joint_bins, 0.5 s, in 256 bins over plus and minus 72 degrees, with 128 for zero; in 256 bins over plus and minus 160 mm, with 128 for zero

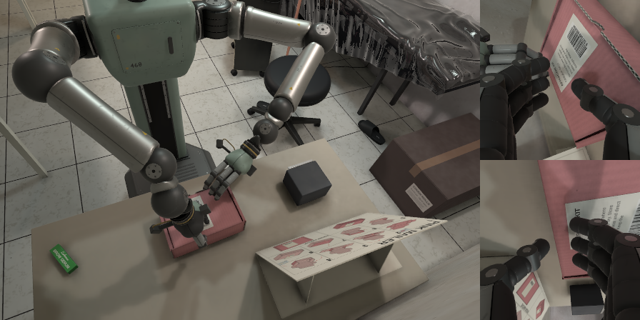R joints 115 5 -136 68 -38 43 -12, 661 -20 109, 0 26 -97, -100 2 0, 23, tips 0 -21 144, 23 19 146, 0 20 146, -23 21 146. L joints 95 57 -115 115 -9 7 88, 565 57 129, 34 -81 -47, -32 37 -87, 24, tips 0 22 145, 23 -20 146, 0 -20 147, -23 -20 147. Torso joints 656. Base. Camera 970 -94 898, -51 28 -81, 39 92 7

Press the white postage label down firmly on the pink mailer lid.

131 113 128 125 104 117 121 49 128 126 128 128 130 128 128 130 128 128 128 128 139 117 124 118 111 138 106 49 128 128 128 128 128 128 128 128 128 128 128 128 127 128 128 128
